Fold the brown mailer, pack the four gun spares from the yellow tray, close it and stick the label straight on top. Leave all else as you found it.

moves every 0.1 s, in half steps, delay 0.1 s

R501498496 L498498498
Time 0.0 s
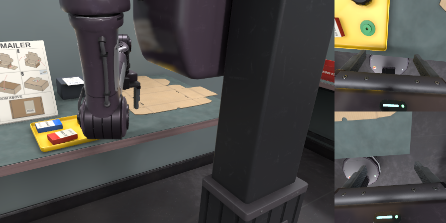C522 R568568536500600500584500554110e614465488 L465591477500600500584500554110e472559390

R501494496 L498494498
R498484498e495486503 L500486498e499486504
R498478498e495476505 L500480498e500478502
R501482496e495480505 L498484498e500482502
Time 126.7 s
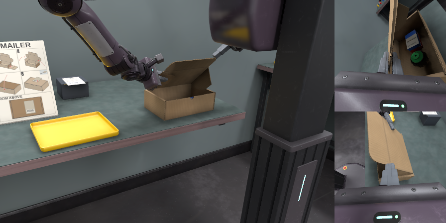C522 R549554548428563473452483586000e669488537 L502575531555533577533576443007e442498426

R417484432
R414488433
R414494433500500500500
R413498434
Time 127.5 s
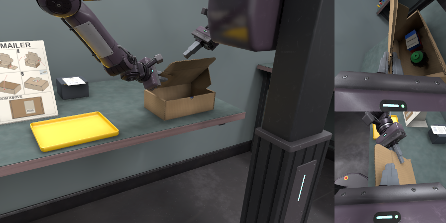C522 R520552525429564471450483585000e644497555 L502575531555533577533576444007e442499426

hold
R510512492500496500500 L500500496
R522534476500492500500 L501502494504500500500
R526548469505492503500 L503504495507500504500
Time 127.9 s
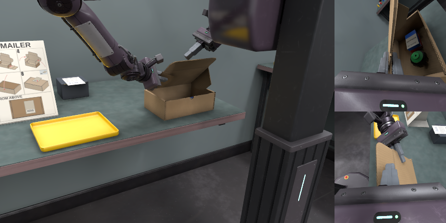C522 R521554524429563470449483584000e644497555 L502575531555533577533576444007e442499426

R526552469512496507500e517514487 L504504493507502504500
R520556475520498514500 L502502497506500501500
R513562482526498518500 L501500498506500501500
R508566491531500518500 L501498498506500501500
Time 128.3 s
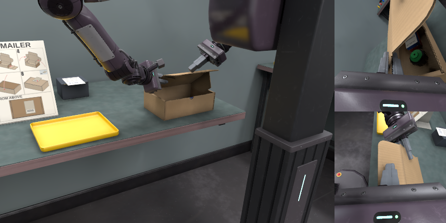C522 R525565518424560474448469580000e648501552 L502577529554531578529580448007e442500427

R504566500532500517500 L503498499504498500500
R498560511531500518500 L504498498506498501500
R491548518529502517500 L505500496510500503500
R487542525527502516500 L506504494511500504500
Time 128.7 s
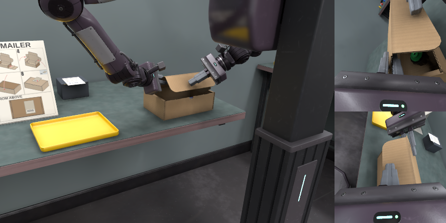C522 R525577519416553487454445570000e650509548 L502578529553529580528583451007e442501427

R483540532529502517500 L507506492510500506500
R486532527522502513500 L508508491510502506500
R495524513 L508508491511502504500
R500516504 L508508491513502505500
